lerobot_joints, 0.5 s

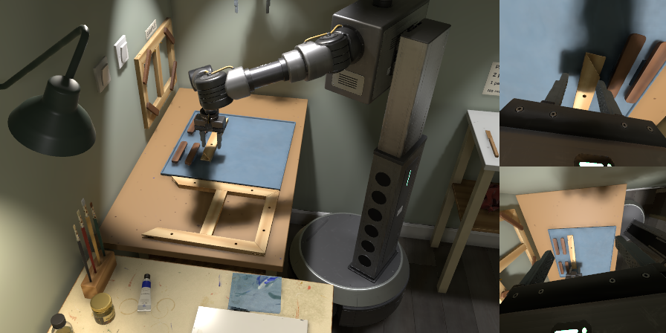R joints 132 -17 -133 60 -60 62 -140, 571 31 451, 0 0 -100, -79 -61 0, 110. L joints 70 56 -92 98 -73 -13 67, 461 410 61, -1 0 -100, 89 46 -1, 50. Torso joints 814. Base. Camera -615 1512 1163, 49 -61 -62, -78 -63 1
{"right_j1.pos": 132.3, "right_j2.pos": -17.2, "right_j3.pos": -132.6, "right_j4.pos": 59.6, "right_j5.pos": -60.4, "right_j6.pos": 61.7, "right_j7.pos": -140.2, "right_grip.pos": 100, "left_j1.pos": 70.3, "left_j2.pos": 55.7, "left_j3.pos": -91.9, "left_j4.pos": 97.6, "left_j5.pos": -73.4, "left_j6.pos": -12.8, "left_j7.pos": 67.5, "left_grip.pos": 46, "t1.pos": 814.5, "forward.pos": 0.0, "left.pos": 0.0, "turn_left.pos": 0.0}

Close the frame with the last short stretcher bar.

{"right_j1.pos": 132.2, "right_j2.pos": -17.1, "right_j3.pos": -132.7, "right_j4.pos": 59.5, "right_j5.pos": -60.3, "right_j6.pos": 61.8, "right_j7.pos": -140.2, "right_grip.pos": 100, "left_j1.pos": 70.8, "left_j2.pos": 52.4, "left_j3.pos": -92.1, "left_j4.pos": 92.9, "left_j5.pos": -73.2, "left_j6.pos": -12.3, "left_j7.pos": 66.2, "left_grip.pos": 46, "t1.pos": 814.9, "forward.pos": 0.0, "left.pos": 0.0, "turn_left.pos": 0.0}
